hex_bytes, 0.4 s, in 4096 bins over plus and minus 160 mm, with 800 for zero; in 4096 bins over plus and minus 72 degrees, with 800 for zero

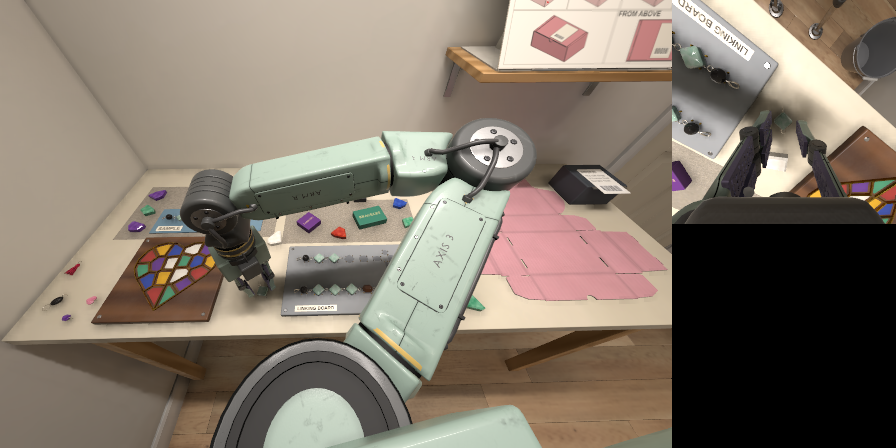R -170 469 239, 0 100 1, -79 0 -62, 31. Base. Head -11 49. Camera 1289, 0 75 66, 100 0 0

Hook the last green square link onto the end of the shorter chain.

8008028B57F780A7F8BCE800800800800800
